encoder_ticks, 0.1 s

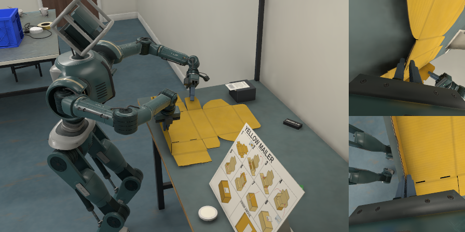R joints 91 27 -99 102 -75 68 -45, 395 -10 87, -18 30 -94, 90 43 -3, 3. L joints 66 70 -78 84 -51 69 22, 463 316 65, 5 -70 -71, 35 -65 67, 13. Torso joints 369. Base. Camera 788 -1571 1090, -19 84 -51, 98 19 -4
3080,2361,927,3210,1189,2820,1537,3,2794,2847,1160,3008,1466,2833,2301,13,369,0,0,2048

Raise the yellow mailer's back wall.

3082,2345,914,3214,1166,2819,1552,0,2863,2719,1117,2859,1428,3027,2356,13,369,0,0,2048
